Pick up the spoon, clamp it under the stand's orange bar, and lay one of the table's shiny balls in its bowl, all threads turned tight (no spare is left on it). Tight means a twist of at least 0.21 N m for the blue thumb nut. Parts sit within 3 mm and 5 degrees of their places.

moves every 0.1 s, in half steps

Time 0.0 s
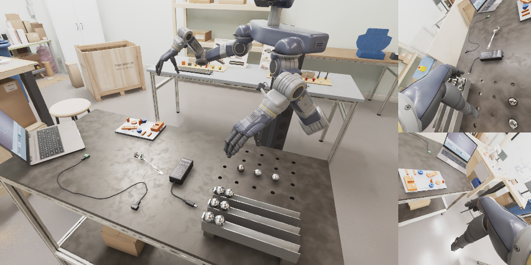C534 R454605567500600501404500471096t515488623i521606624m504606625r487607622l472604602e506599632 L537611394500600500596500529096t515512623i521394624m504394625r487393622l472396602e613608431

R502500502 L502498502
B501499503
B503497511
B505493522
B508490532
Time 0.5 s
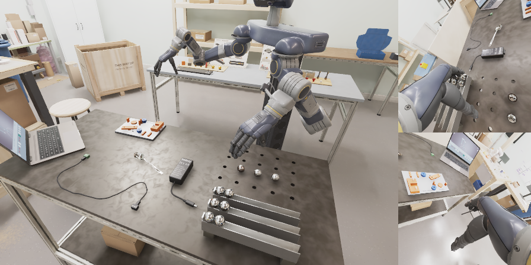C534 R453605562500600501405500468096t515488623i521606624m504606625r487607622l472604602e502599630 L541611392500600500595500532096t515512623i521394624m504394625r487393622l472396602e615607433

B511487542
B514485551
B516482559
B517481566
B519479572
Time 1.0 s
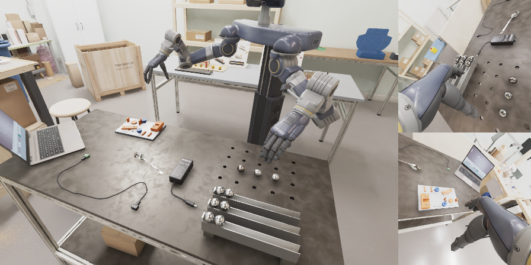C534 R442605534500600501415501447096t515488623i521606624m504606625r487607622l472604602e478599614 L567611389500600500585500553096t515512623i521394624m504394625r487393622l472396602e629607444

B520478575
B521477578
B521477579
B521478578
B520479575
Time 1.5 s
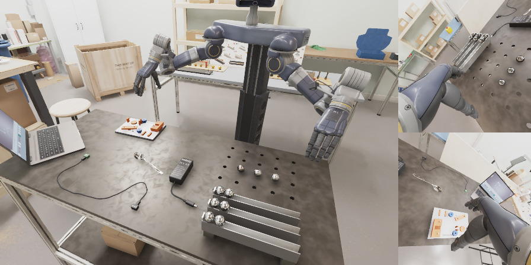C534 R439605500500600501432501426096t515488623i521606624m504606625r487607622l472604602e450599582 L598611393500600500568500574096t515512623i521394624m504394625r487393622l472396602e645607464

B519479571
B518480566
B516482560
R500498504 B513485552
B511487543
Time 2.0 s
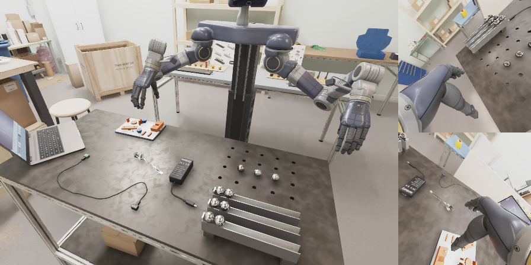C534 R445605467500600501454501411096t515488623i521606624m504606625r487607622l472604602e436599552 L626611404500600500547500588096t515512623i521394624m504394625r487393622l472396602e652608483

B509490534
B506493524
B503497512
hold
hold
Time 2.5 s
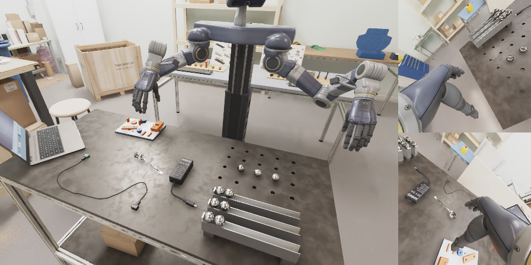C534 R448605459500600501459501409096t515488623i521606624m504606625r487607622l472604602e432599541 L632611408500600500541500591096t515512623i521394624m504394625r487393622l472396602e654608490

hold
hold
hold
hold
Ri499500500m500493500r500499500
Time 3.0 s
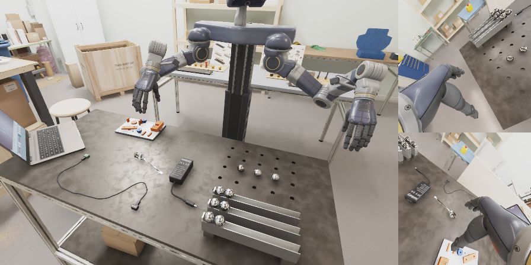C534 R448605459500600501459501409096t515488623i521606624m504606625r487607622l472604602e433599541 L632611407500600500541500591096t515512623i521394624m504394625r487393622l472396602e654607489

Ri497500500m500467494r500480501l501492504
Ri495500500m501444473r501448487l503463506
Ri495500500m502448456r502437457l507439486
Rm501471460r502457447l507445457
Rm501491478r502484459l505472452
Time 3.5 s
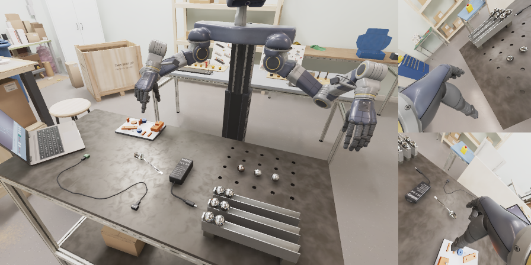C534 R448605459500600501459501409072t515488623i515605624m506544582r489540576l480539578e433599541 L633611408500600500541500591096t515512623i521394624m504394625r487393622l472396602e654607489

Rm501498493r501498486l501496471
Rm501499494r500500498l500501493
Rm500500495r500500498l500500498
Rr500500498l500500498
R498500506t500502501i500494502r500500497
